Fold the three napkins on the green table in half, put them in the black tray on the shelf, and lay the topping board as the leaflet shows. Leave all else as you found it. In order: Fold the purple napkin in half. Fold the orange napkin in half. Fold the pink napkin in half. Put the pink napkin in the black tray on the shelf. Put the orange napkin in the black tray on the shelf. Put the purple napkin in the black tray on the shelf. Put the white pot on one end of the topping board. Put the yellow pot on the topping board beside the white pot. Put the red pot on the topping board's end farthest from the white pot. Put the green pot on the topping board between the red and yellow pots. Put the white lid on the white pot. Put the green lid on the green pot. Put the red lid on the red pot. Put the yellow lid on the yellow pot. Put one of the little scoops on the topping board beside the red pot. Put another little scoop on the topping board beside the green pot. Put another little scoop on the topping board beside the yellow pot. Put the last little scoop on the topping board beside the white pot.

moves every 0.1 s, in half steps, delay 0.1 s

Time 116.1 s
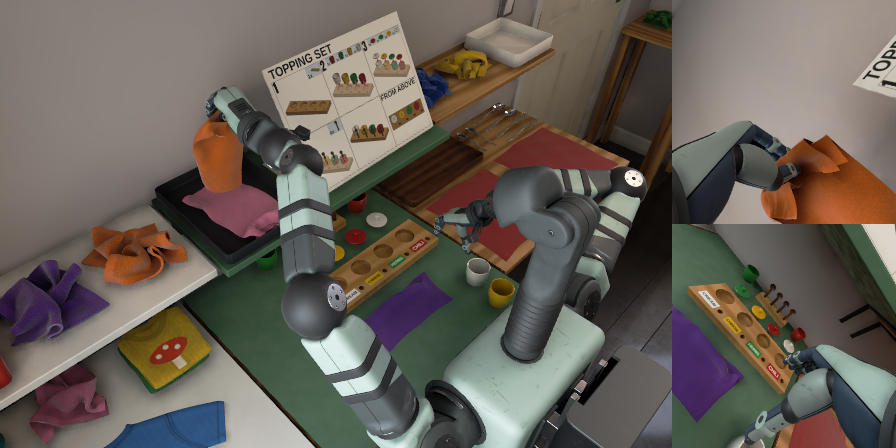C544 R570747494500600500432500573081t513489603i518587605m503590606r490591603e652692477 L445640474443556560538583459000t512470604i518460605m504459606r489462603e492655369

hold
hold
hold
hold
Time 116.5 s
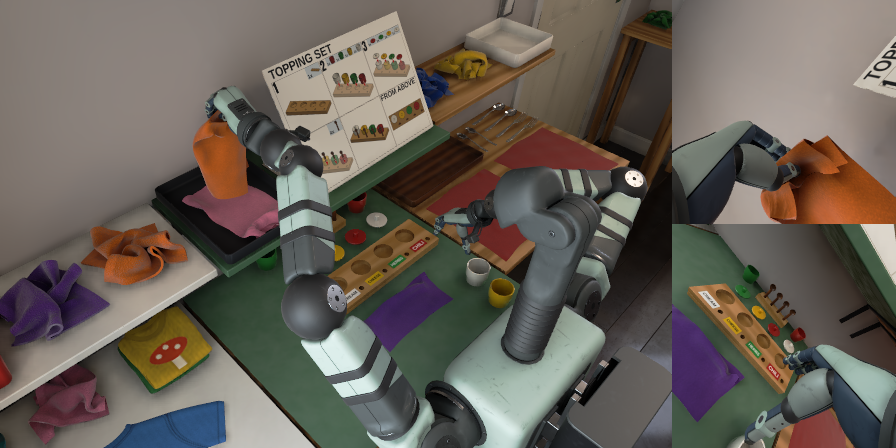C544 R570747494500600500432500573081t513489603i518587605m503590606r490591603e652692477 L445640474443556560538583459000t512470604i518460605m504459606r489462603e492655369

hold
hold
hold
L501498496
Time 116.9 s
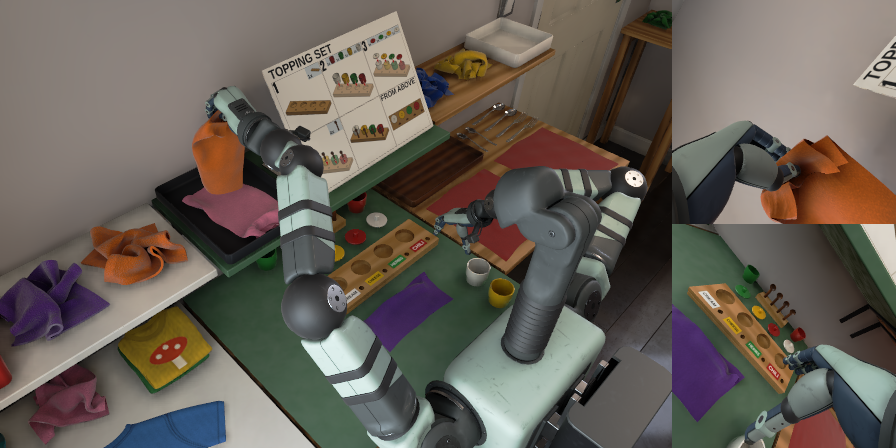C544 R570747494500600500432500573081t513489603i518587605m503590606r490591603e652692477 L445640474443556560538583459000t512470604i518460605m504459606r489462603e492655369

L498498499
L484498513502500501500
L468502529503500502500
L462504537505500503500
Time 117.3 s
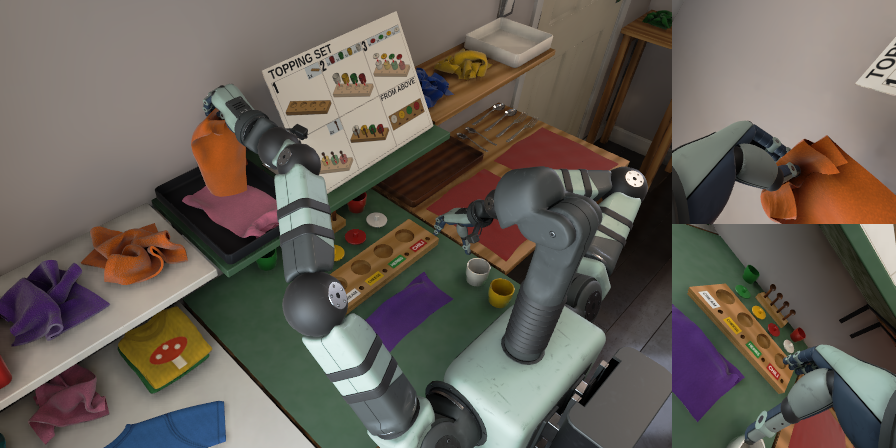C544 R570747494500600500432500573081t513489603i518587605m503590606r490591603e652691477 L443640476443555561538583460000t512470604i518460605m504459606r489462603e492656371

L464504534504500505500
L470502530504502505500
L473500525505500503500
L475502522505500503500
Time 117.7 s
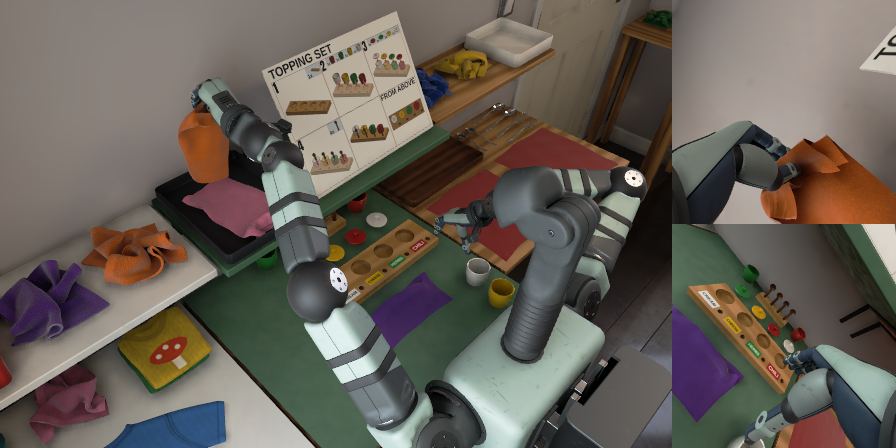C544 R570747494500600500432500573081t513489603i518587605m503590606r490591603e652691477 L435641485442552562535585462000t512470604i518460605m504459606r489462603e493661380

L479506520505500503500
L481510516
L484512513503500502500
L486516510505500503500
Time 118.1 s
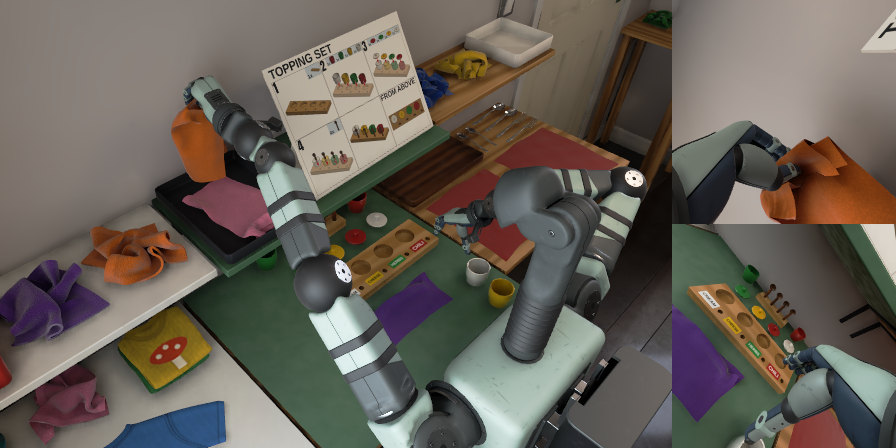C544 R570747494500600500432500573081t513489603i518587605m503590606r490591603e652691477 L431642490441550563534587464000t512470604i518460605m504459606r489462603e494667389

L487522508505500503500
L491526503
L494528501
L499524494500500500500
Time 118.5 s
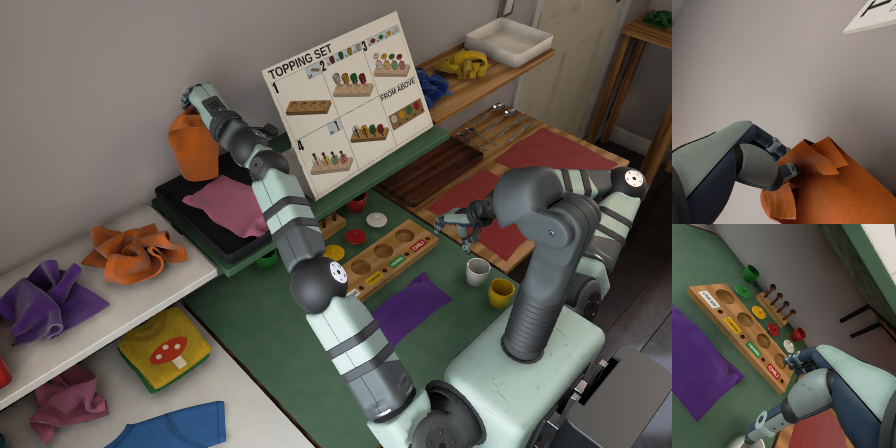C544 R570747494500600500432500573081t513489603i518587605m503590606r490591603e652691477 L428647492440547565532588466000t512470604i518460605m504459606r489462603e493670391

L507524490497500498500
L511522484495500494500e483494479
L514522480491500492500
L516524477490500490500
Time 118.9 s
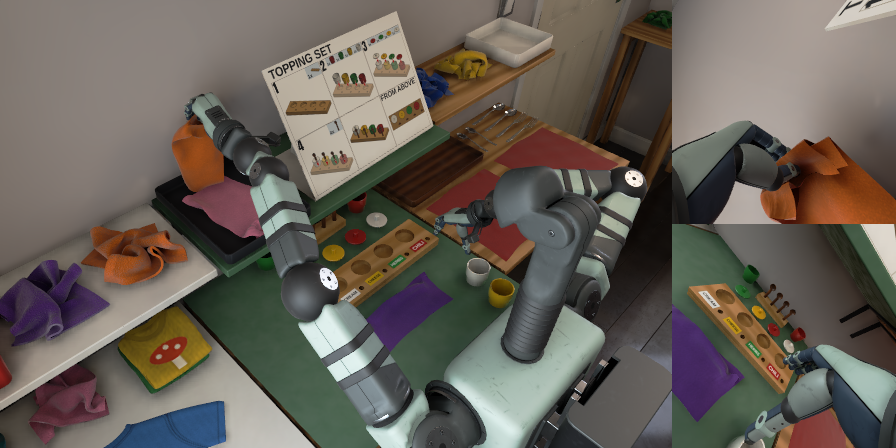C544 R570747494500600500432500573081t513489603i518587605m503590606r490591603e652692477 L429653491441551563535586463000t512470604i518460605m504459606r489462603e489669387

L520524475488500489500
L521524473486500488500
L521524473487500486500
L520524475487500486500
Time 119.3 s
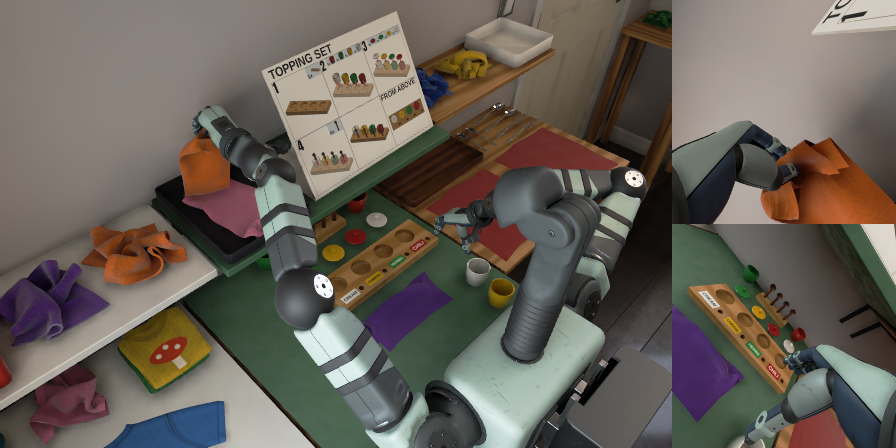C544 R570747494500600500432500573081t513489603i518587605m503590606r490591603e652692477 L434658486446561558541580455000t512470604i518460605m504459606r489462603e488665381

L519524476487500486500
L518524478488500489500
L513526477488498489500
L515524479488500489500
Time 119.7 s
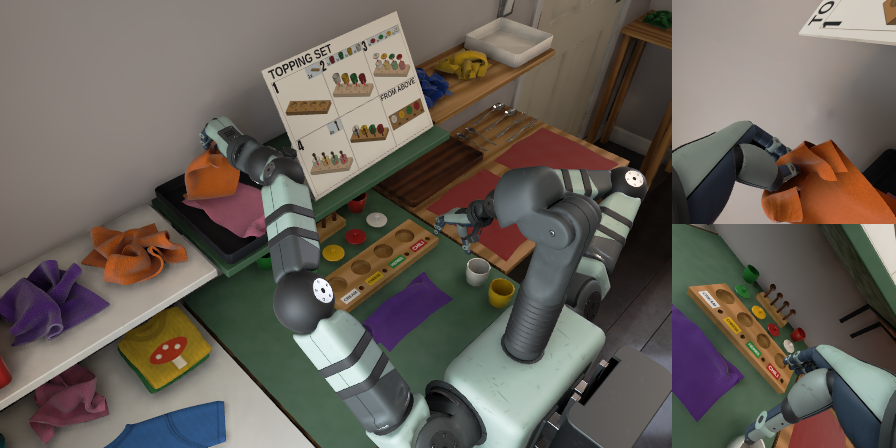C544 R570747494500600500432500573081t513489603i518587605m503590606r490591603e652692477 L438664482451570552548571449000t511469604i518460605m504459606r489462603e488663377

L516524480488500489500
L516524480488500489500
L516526480486500488500
L515526479487500486500
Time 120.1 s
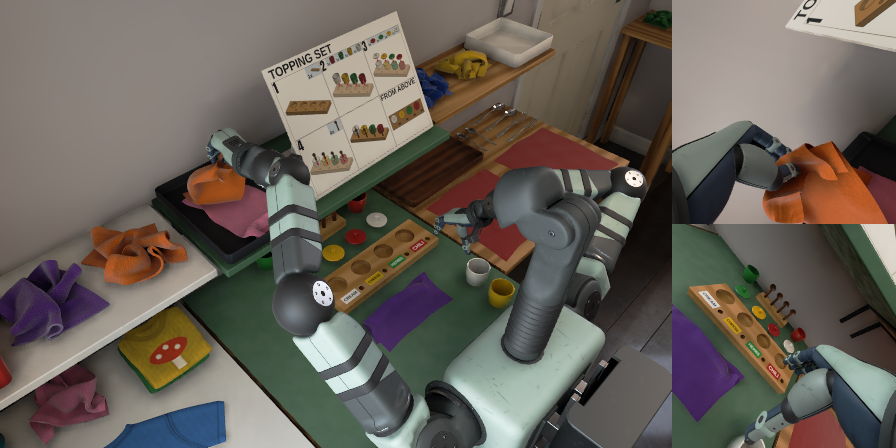C544 R570747494500600500432500573081t513489603i518587605m503590606r490591603e652692477 L441670478457578545553562443000t511469604i518460605m504459606r489462603e488662375

L515524479489500488500
L514522480490500490500
L514522483488500489500
L514524483488500489500
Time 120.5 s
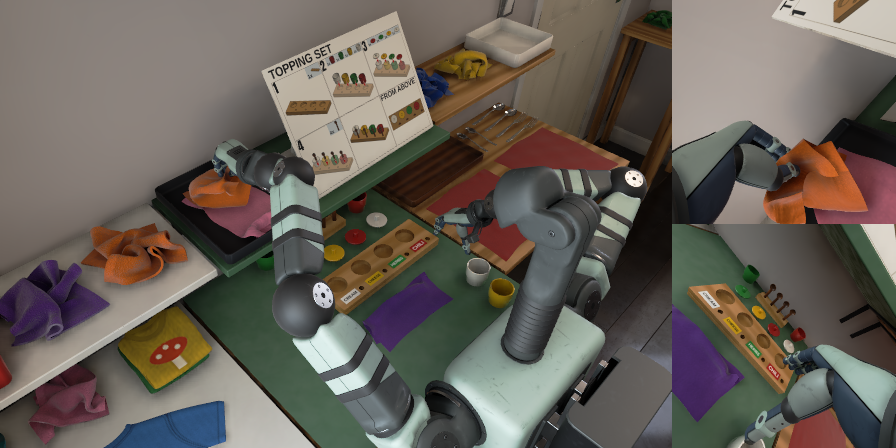C544 R570747494500600500432500573081t513489603i518587605m503590606r490591603e652692477 L444676474464585539558553438000t511469604i518460605m504459606r489462603e488661374

L514522483488500489500
L512522482490500490500
L512522482490500490500
L511520481490500490500
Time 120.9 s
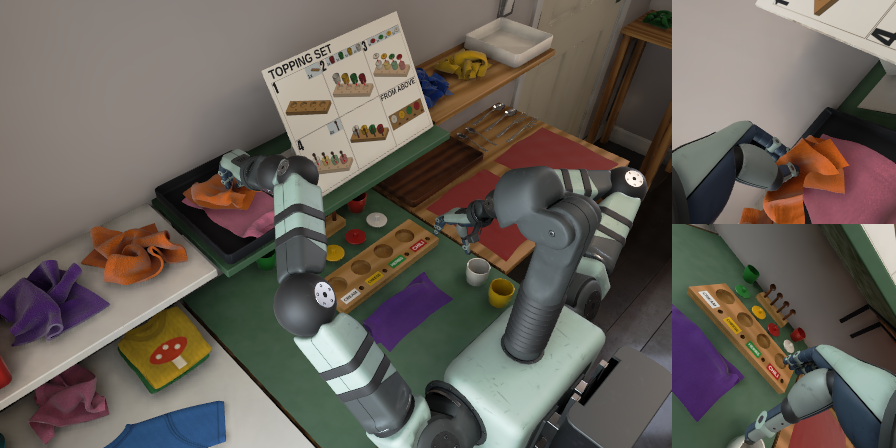C544 R570747494500600500432500573081t513489603i518587605m503590606r490591603e652692477 L448681471471590531562543434000t511469604i518460605m504459606r489462603e488660374

L511520484490500490500e497506508
L511520484490500490500
L510522485490500490500
L509520487490500490500
